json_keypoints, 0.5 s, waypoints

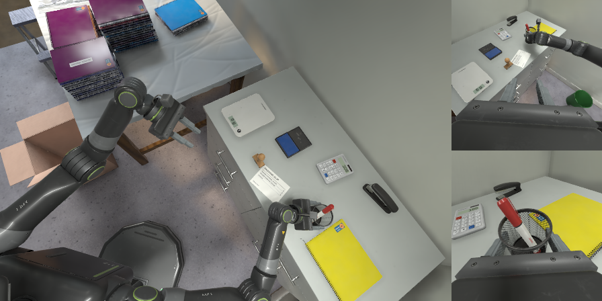R 496 -757 54, 22 -87 -44, -97 -24 0, 79. L 578 -223 290, -10 -77 -63, -99 13 0, 41. Camera 350 -348 887, 34 2 -94, 27 -96 7
{"right": {"points": [469.9, -652.2, 107.4, 544.2, -744.4, 54.2, 448.2, -768.7, 54.4]}, "left": {"points": [590.0, -130.4, 365.0, 548.2, -219.2, 289.7, 608.2, -227.0, 289.8]}}

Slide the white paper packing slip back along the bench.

{"right": {"points": [470.2, -652.4, 107.0, 559.5, -740.7, 53.5, 433.4, -772.6, 53.8]}, "left": {"points": [590.1, -130.3, 364.8, 548.3, -219.3, 289.6, 608.3, -227.0, 289.7]}}
